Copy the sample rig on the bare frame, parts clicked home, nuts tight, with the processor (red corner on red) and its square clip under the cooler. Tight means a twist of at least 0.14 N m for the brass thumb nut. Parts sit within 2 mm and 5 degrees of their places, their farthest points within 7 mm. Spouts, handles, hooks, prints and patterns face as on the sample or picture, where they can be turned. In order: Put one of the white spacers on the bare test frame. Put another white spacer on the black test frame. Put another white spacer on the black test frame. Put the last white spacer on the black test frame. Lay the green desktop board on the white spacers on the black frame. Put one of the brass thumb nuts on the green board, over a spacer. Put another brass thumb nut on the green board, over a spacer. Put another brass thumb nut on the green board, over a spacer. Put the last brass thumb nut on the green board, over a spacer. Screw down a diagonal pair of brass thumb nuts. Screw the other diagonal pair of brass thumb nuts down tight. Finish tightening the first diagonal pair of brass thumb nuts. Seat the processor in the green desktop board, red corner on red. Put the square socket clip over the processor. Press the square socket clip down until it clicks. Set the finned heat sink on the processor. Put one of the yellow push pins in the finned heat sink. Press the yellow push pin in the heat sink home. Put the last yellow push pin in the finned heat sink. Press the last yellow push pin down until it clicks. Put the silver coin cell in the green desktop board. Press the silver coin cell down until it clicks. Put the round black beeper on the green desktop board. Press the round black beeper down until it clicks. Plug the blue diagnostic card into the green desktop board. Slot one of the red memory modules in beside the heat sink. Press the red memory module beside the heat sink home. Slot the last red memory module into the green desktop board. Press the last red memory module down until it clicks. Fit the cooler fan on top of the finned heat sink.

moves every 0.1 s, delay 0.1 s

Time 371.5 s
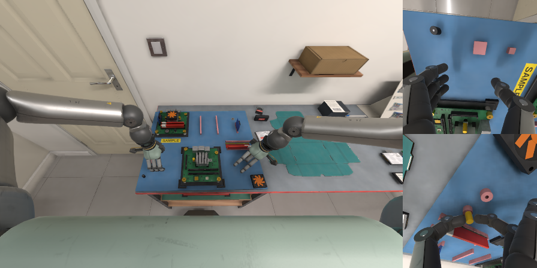C554 R564665333483597518430501429012t500484629i523602629m500514630r477603629e628554286 L446657325505600501499499600082t500551645i523451646m500451646r477451646e383546304 E500554

Rt500499500m500499500
Rt500504497i500499501m500493496r500497502
Rt500510494i500496504m500487491r500494505
Rt500513492i500492506m500483488r500494505
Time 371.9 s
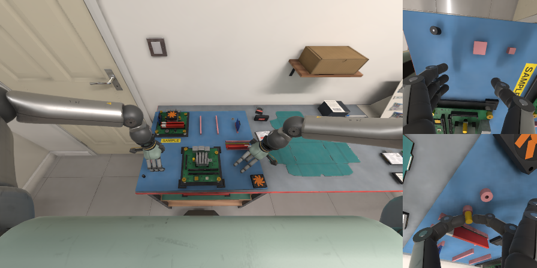C554 R564665333483597518430500429010t500483629i523602629m500511630r477602630e628554286 L446657325505600501499499600082t500551645i523451646m500451646r477451646e383546304 E500554

R500496499i500492506m500484490r500494505 L500497499
R500491499t500512493i500494505m500483490r500494505 L500491499
R500484499i500493504r500493505 L499482499
R499480499i500493504r500493504 L499472499
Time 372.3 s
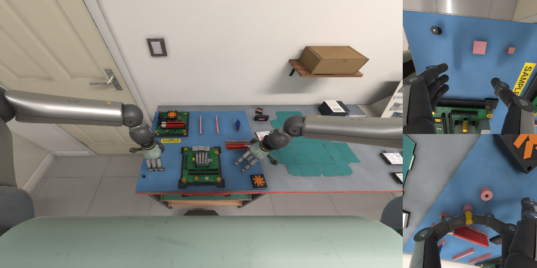C554 R564664333483597518430500429007t500485628i523594636m500510629r477595635e629553285 L446656325505600501499499600082t500551645i523451646m500451646r477451646e383545303 E500554

R497479499i500493504r500493504 L497465499
R495480498i500493504r500493504 L493463500
R487483497500496500500t500512493i500493504r500493504 L479470500499500498500
R474487495500490500500i500493504r500493504 L461481501499500495500e467494462
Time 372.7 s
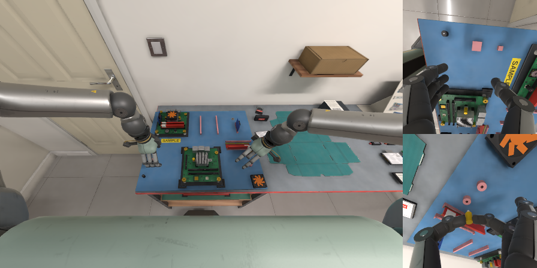C554 R563656333483597518430501429007t500485628i523586641m500510629r477587640e630550284 L445642326505600501499499600082t500551645i523451646m500451646r477451646e380539299 E500554

R460492493500483500500i500494503r500494503 L450493500500501494500
R447496491499477500500e471497535 L450499501500501494500
R441499489499473500500e462497541 L457500501500500494500
R438499489500472500500e457498541 L465500501500500496500
